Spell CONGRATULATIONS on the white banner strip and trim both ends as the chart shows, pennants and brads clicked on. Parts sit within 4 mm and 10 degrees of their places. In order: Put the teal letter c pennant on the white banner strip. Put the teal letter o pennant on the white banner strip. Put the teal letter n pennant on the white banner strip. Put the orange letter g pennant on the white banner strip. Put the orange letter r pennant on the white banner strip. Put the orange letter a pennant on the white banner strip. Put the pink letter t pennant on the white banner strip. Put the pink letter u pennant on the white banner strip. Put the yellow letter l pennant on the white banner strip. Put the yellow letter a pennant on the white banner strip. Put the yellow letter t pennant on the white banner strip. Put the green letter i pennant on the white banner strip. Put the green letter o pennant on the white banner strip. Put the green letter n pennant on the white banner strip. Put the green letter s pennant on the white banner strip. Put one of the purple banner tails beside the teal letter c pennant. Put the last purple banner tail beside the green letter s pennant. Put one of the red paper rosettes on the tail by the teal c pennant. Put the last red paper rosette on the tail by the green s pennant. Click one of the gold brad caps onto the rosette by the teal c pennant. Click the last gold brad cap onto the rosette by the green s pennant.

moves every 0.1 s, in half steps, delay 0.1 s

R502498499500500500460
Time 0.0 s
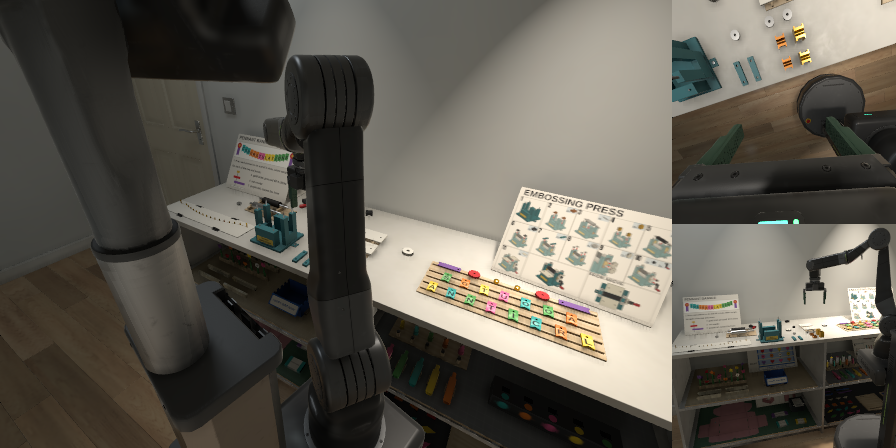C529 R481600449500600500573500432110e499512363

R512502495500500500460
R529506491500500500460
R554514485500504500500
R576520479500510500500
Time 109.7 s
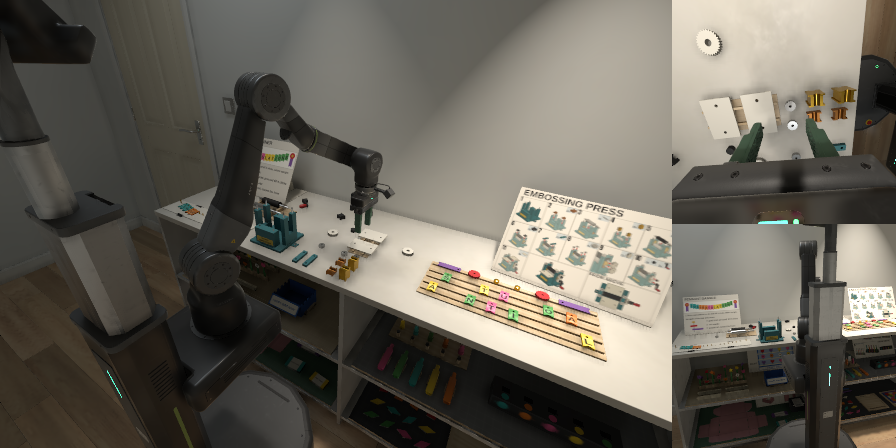C529 R527631481499600500446499416057e459522444

R594522457
R595522455501502498500
R595522455
R594524457
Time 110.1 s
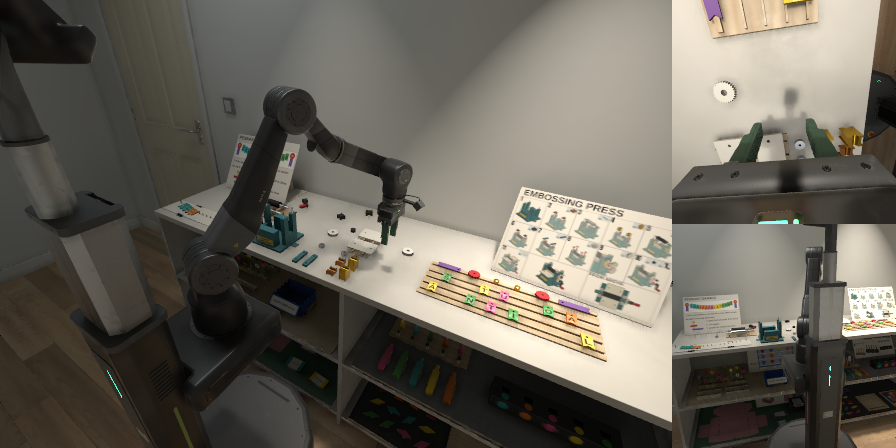C529 R548637472499600500446499416057e474530444

R594524459
R594526457
R594528457
R592530458
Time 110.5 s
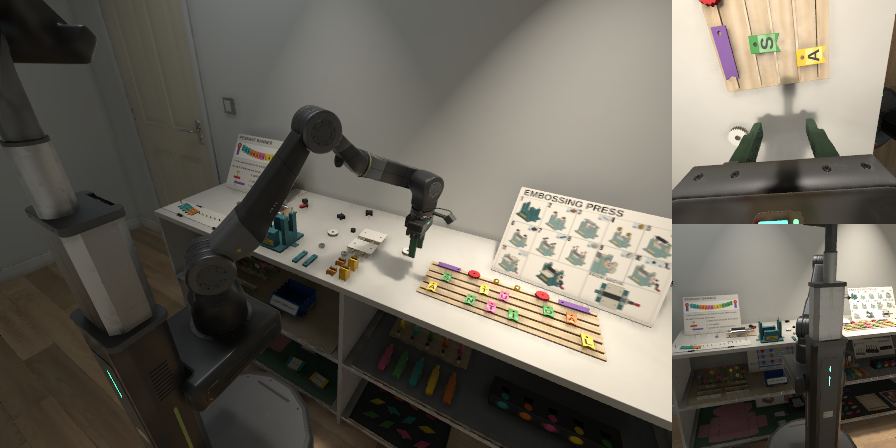C529 R569642463499600500446500416057e490541443

R588530459
R580528464
R562524471
R541516480
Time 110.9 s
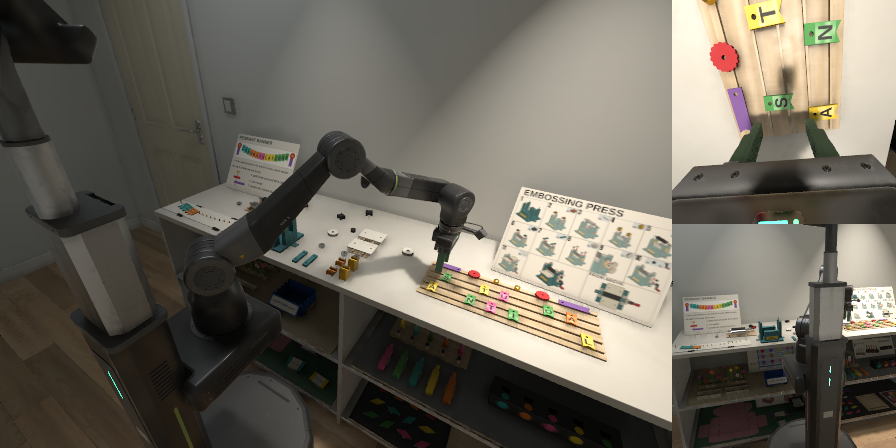C529 R589649454499600500446499416057e504556440

R519506491
hold
hold
hold
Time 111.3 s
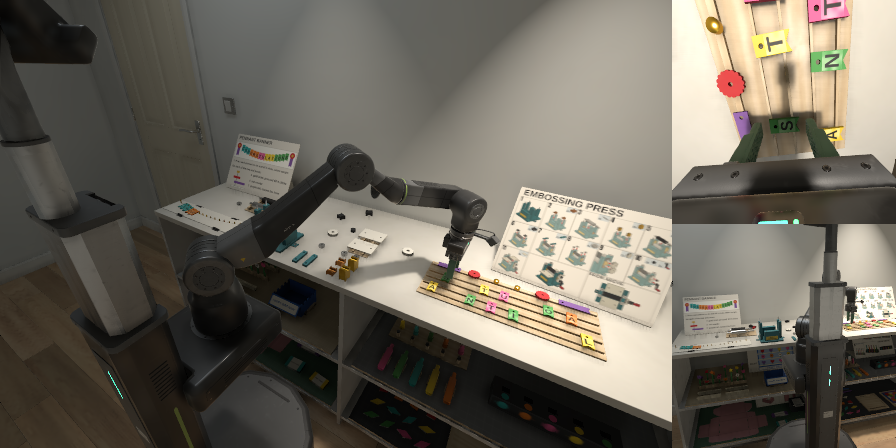C529 R595652451499600500446500416057e509561440

hold
hold
R494496500
hold
hold
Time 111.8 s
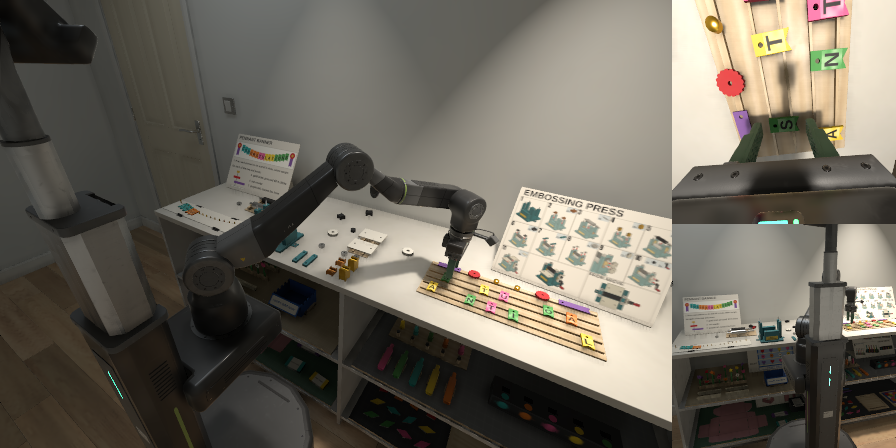C529 R595652452500600500446500416057e508561440

hold
hold
B500494500
B500484500
B500473500
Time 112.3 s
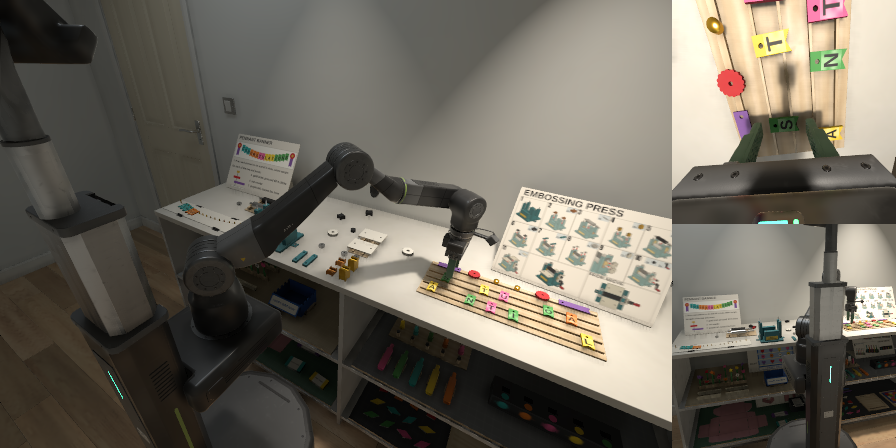C529 R596651451500600500446500416057e509561439

B500463499
B500454499
B500446500
B500440500
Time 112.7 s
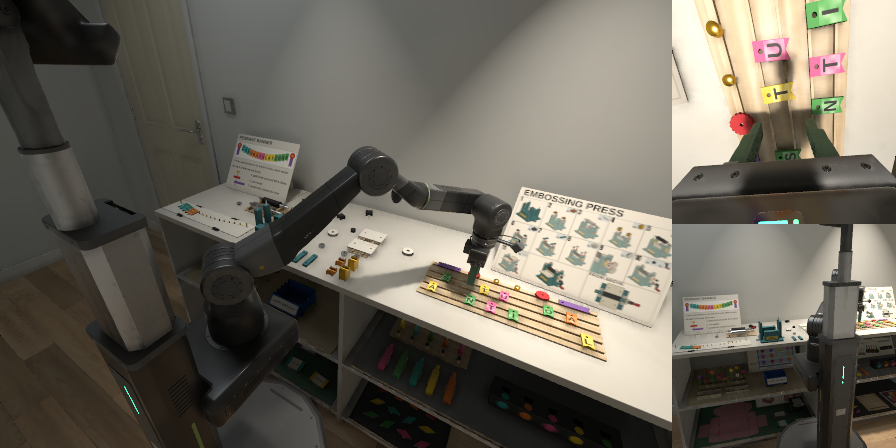C529 R611652442500600500445500416057e522561431

B500436499
B500435499
B500435499
B500436499
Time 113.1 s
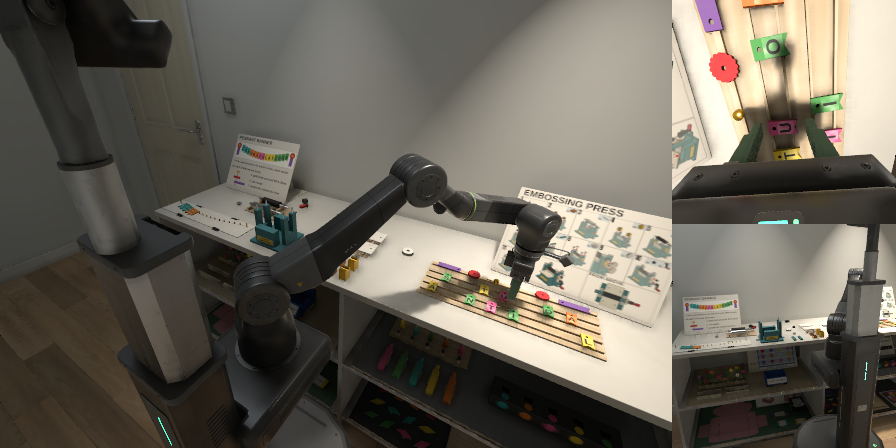C529 R635652427500600500445500416057e546561417

B500440500
B500446500
B500453500
B500462499
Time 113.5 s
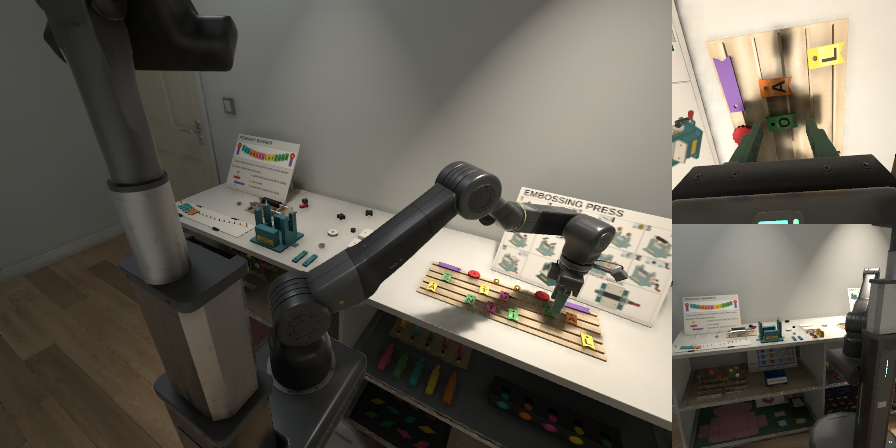C529 R657652414500600500445500416057e569561404

B500472499
B500483500
hold
hold
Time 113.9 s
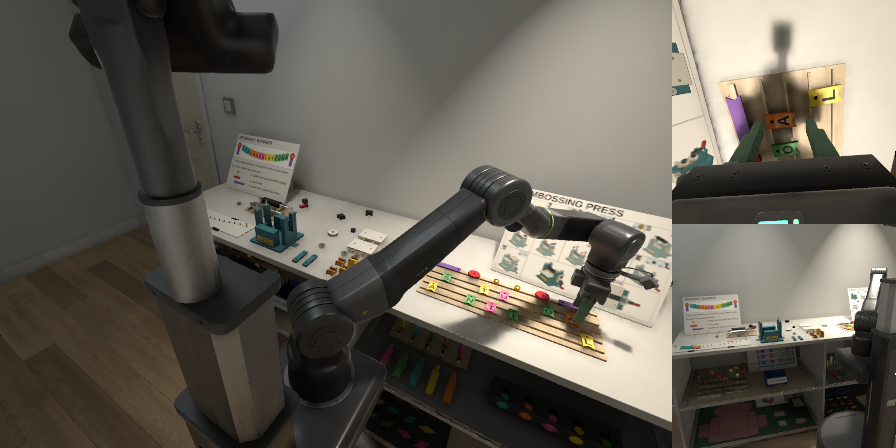C529 R667652409500600500445500416057e580560397

hold
hold
R500502500
R499514504
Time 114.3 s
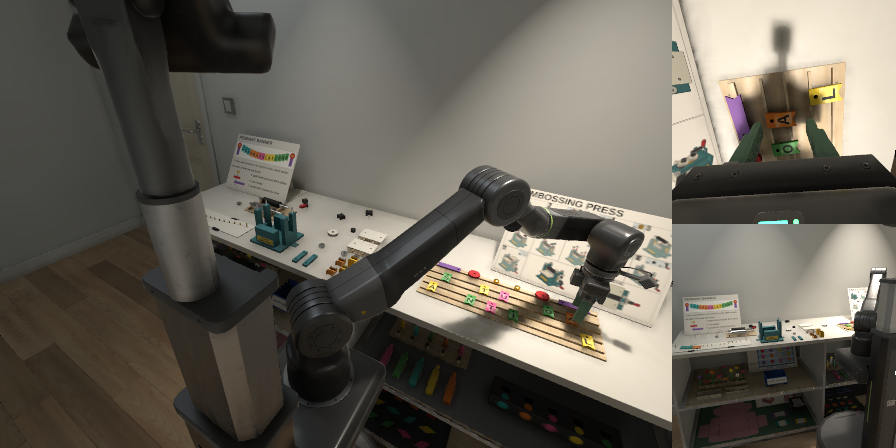C529 R666652409500600500445500416057e580561397

R498528506
R499534504
R499530502
R498516499
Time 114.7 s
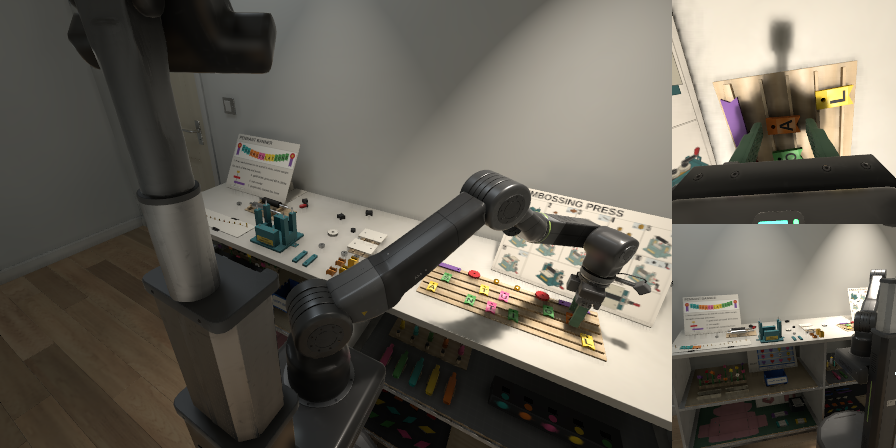C529 R667658410500600500445500416057e581563398

hold
R498498499
R498498499500498500460
R498498499500498500460
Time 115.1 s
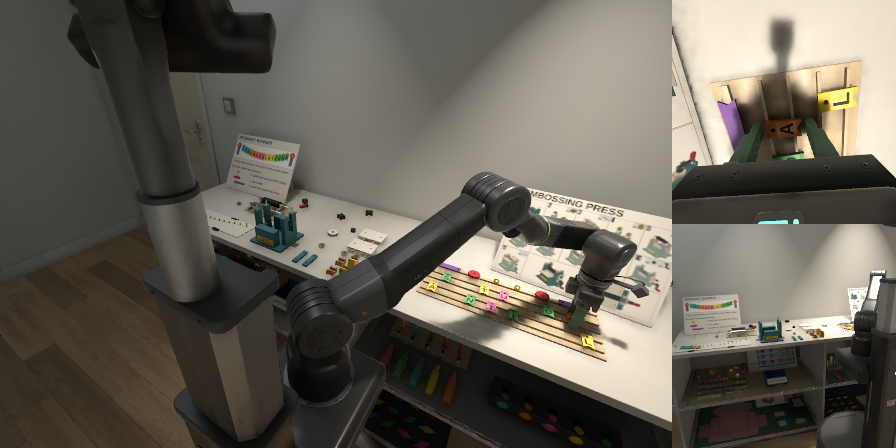C529 R667659410500600500445500416057e582564398

R498498499500500500460
hold
R498498499501500498460
R498498499501500498490
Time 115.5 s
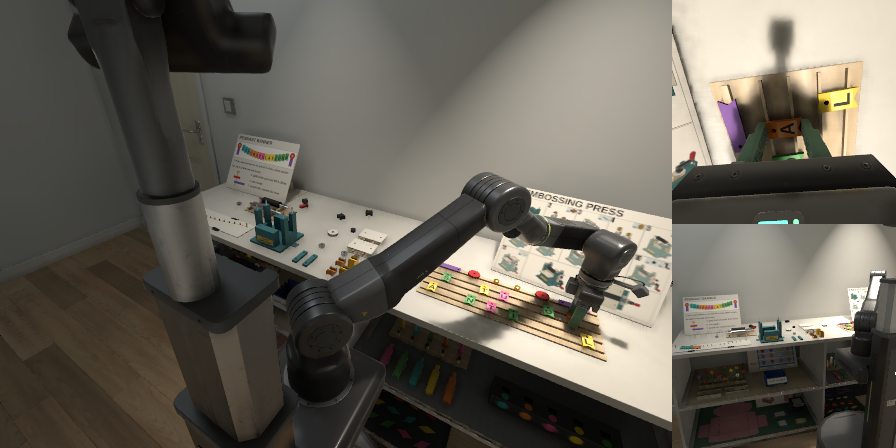C529 R667660410500600500446500416045e582565398

R496494499500500500490
R496482499500500500490
R498470499
R498464499
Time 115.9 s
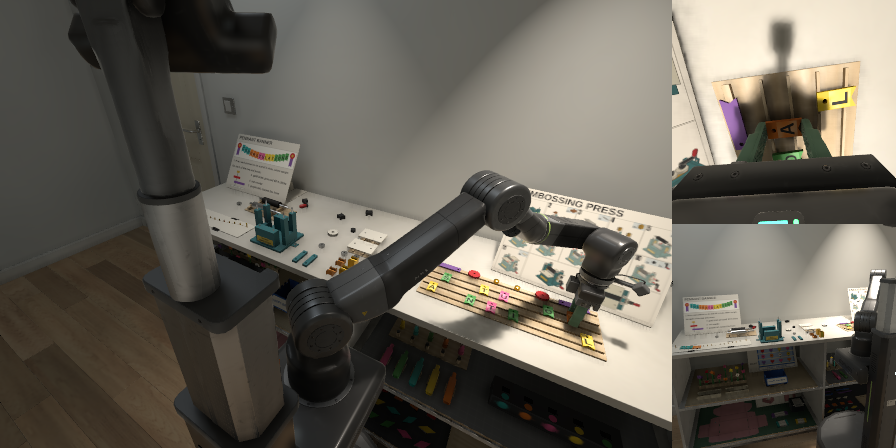C529 R667657410500600500446500416045e582564398

R498466499
R498478499
hold
hold
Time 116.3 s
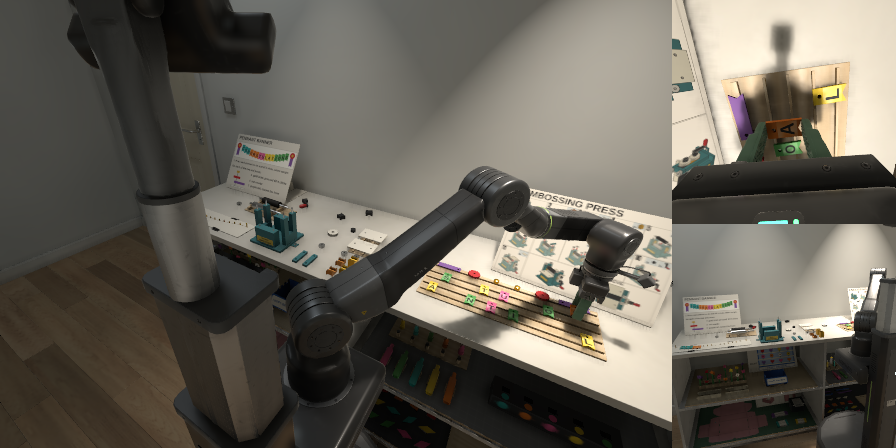C529 R667652410500600500446500416045e580561398

B500501500
B500507500
B500517500
B500530500
B500541500
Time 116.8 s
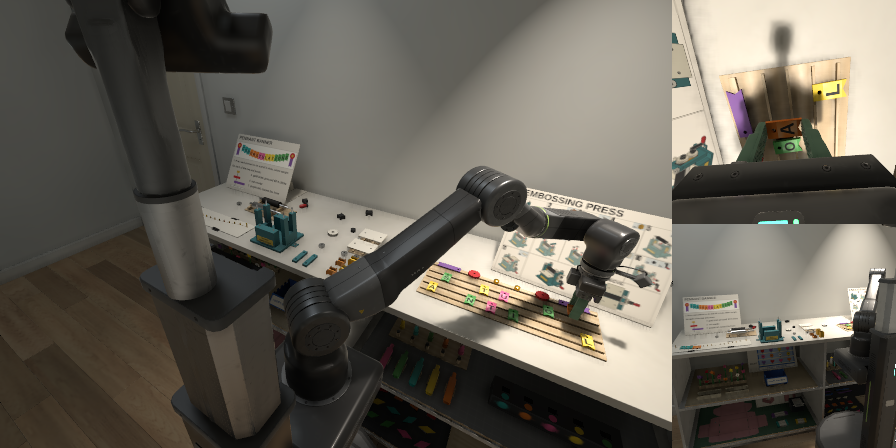C529 R664652411500600500446500416045e577561400

B500550501
B500557501
B501562500
B501564500
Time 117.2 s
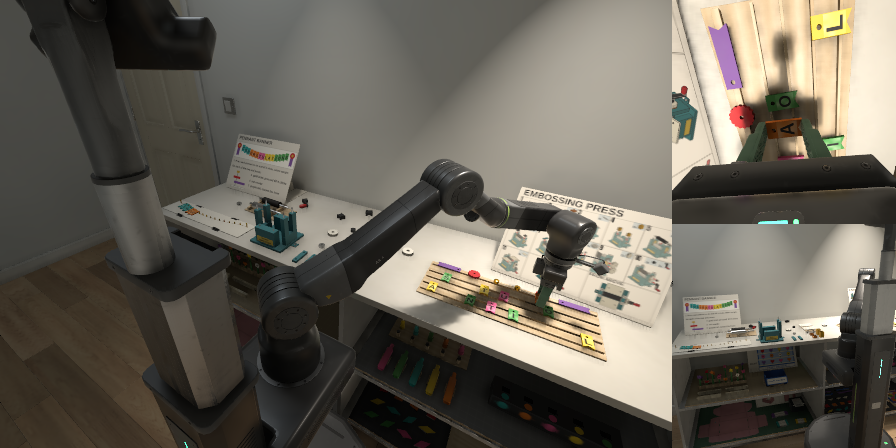C529 R646652423500600500446500416045e559561410

B500562501
B500558501
B500553500
B500545500
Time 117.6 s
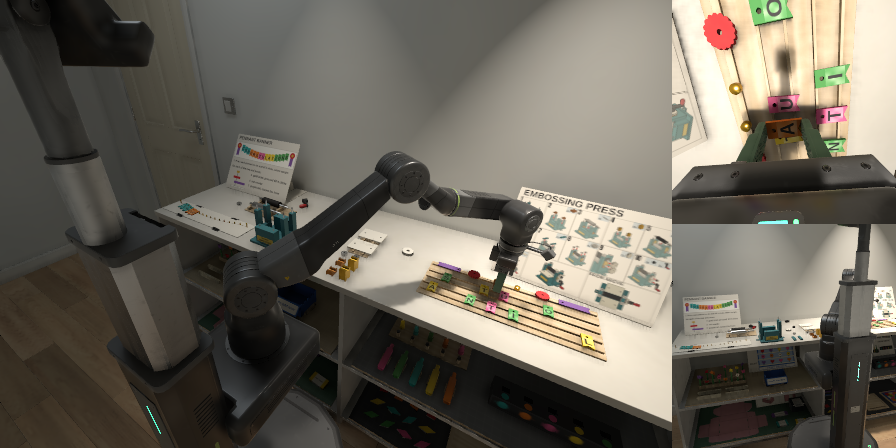C529 R622652437500600500446500416045e536561424

B500535500
B501523500
B500510500
hold
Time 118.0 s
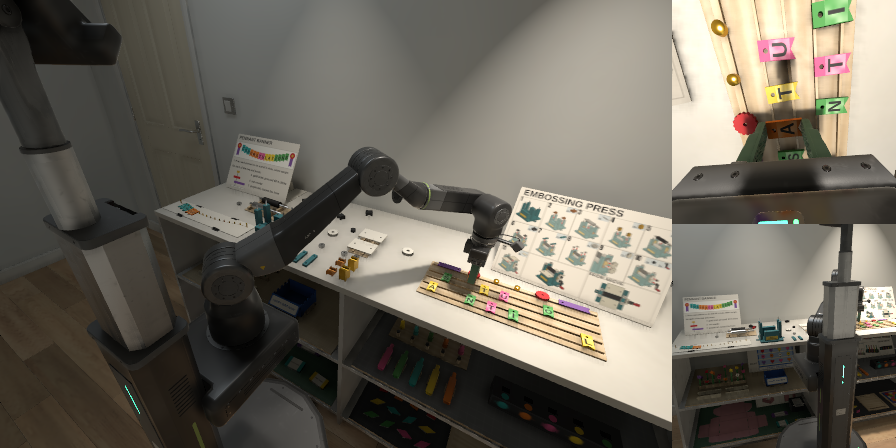C529 R608652445500600500446500416045e522561433

hold
hold
hold
R480492507
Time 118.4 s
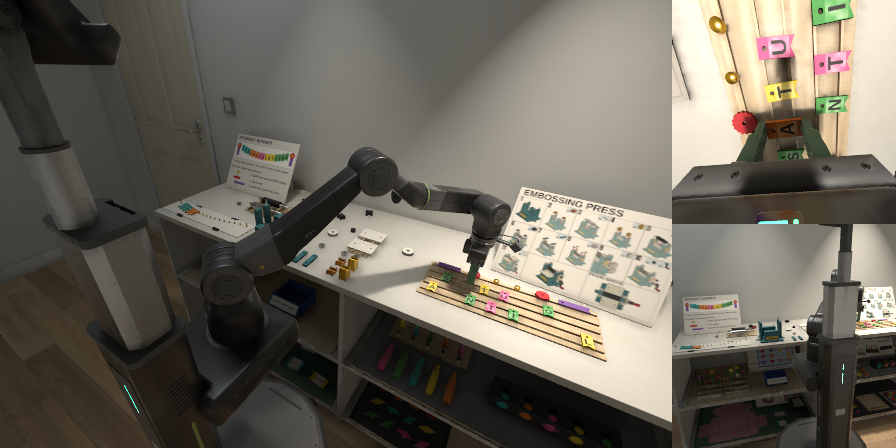C529 R609652445500600500446500416045e522561433

R459488514
R435478526
R415474537
R404472542
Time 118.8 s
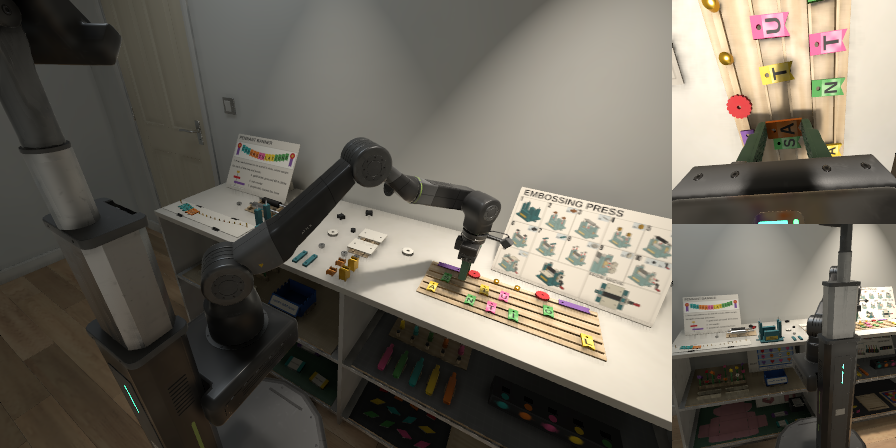C529 R601650448500600500446500416045e516554434

R400472541
R407472539
R416474535
R426480530
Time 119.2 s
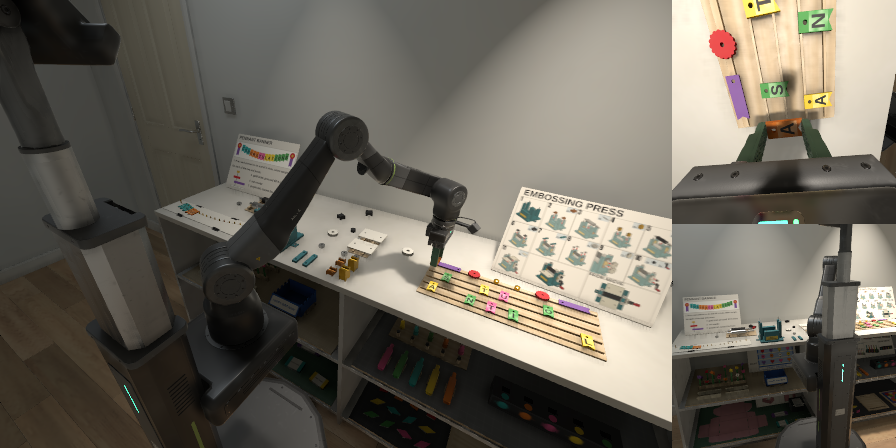C529 R580644457501600500446500416045e502540436

R431482527
R421480533
R407476539
R397474543
